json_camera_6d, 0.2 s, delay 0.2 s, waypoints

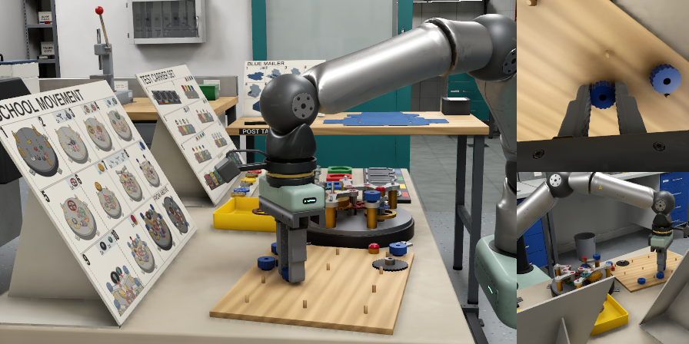R 45 131 957, 2 98 19, -38 -17 91, 23. Base. Camera 337, -2 -98 -19
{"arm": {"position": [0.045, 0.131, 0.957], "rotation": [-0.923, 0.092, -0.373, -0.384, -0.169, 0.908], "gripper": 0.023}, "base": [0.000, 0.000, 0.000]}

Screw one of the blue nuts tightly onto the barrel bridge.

{"arm": {"position": [0.045, 0.116, 0.957], "rotation": [-0.850, 0.118, -0.514, -0.527, -0.152, 0.836], "gripper": 0.000}, "base": [0.000, 0.000, 0.000]}
